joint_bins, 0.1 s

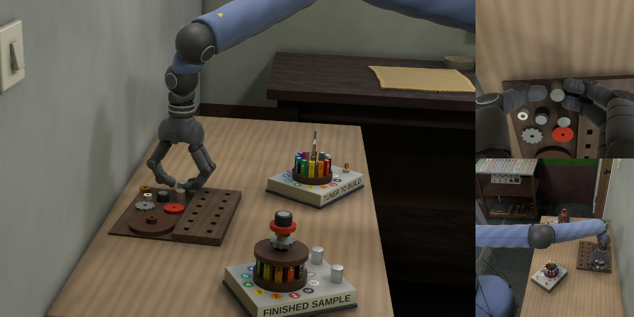R joints 106 16 -126 69 -66 25 -23, 959 -142 21, 0 0 -100, -97 24 0, 23, tips 0 -24 159, 15 22 160, -15 22 160. Torso joints 565. Base. Camera 789 1602 718, 2 -94 -33, -100 -3 4

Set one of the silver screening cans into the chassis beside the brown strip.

128 128 128 128 128 128 128 31 128 131 128 128 124 128 128 125 128 128 128 128 128
